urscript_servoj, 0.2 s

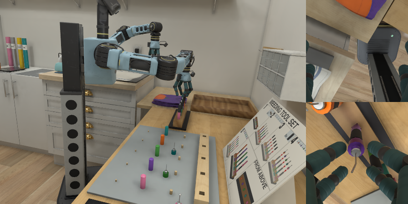R joints 83 26 -79 86 83 -98 119, 510 -85 147, 0 0 -100, 49 -87 0, 25, tips 18 -20 131, 19 21 131, -19 20 131, -19 -20 131. L joints 132 59 -107 115 -63 98 -35, 393 225 299, 0 0 -100, 0 -100 0, 112, tips 19 66 131, 19 -66 131, -19 -66 131, -19 66 131. Torso joints 622. Base. Camera 66 -1250 466, 22 93 -29, 98 -21 6
servoj([1.4442, 0.4469, -1.3755, 1.4947, 1.4443, -1.7018, 2.0814]) # right
rq_move(199) # right
set_thumb([0.018, -0.020, 0.131]) # right
set_index([0.019, 0.021, 0.131]) # right
set_middle([-0.019, 0.020, 0.131]) # right
set_ring([-0.019, -0.020, 0.131]) # right
servoj([2.2962, 1.0238, -1.8680, 2.0116, -1.0991, 1.7151, -0.6044]) # left
rq_move(0) # left
set_thumb([0.019, 0.066, 0.131]) # left
set_index([0.019, -0.066, 0.131]) # left
set_middle([-0.019, -0.066, 0.131]) # left
set_ring([-0.019, 0.066, 0.131]) # left
set_torso([0.622])
set_base([0.000, 0.000, 0.0000])

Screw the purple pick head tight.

servoj([1.4674, 0.4512, -1.4050, 1.4580, 1.4619, -1.6813, 1.3560]) # right
set_index([0.019, 0.020, 0.131]) # right
set_middle([-0.019, 0.021, 0.131]) # right
set_ring([-0.019, -0.021, 0.131]) # right
servoj([2.2955, 1.0240, -1.8686, 2.0121, -1.0999, 1.7143, -0.6043]) # left
set_base([0.000, 0.000, 0.0003])
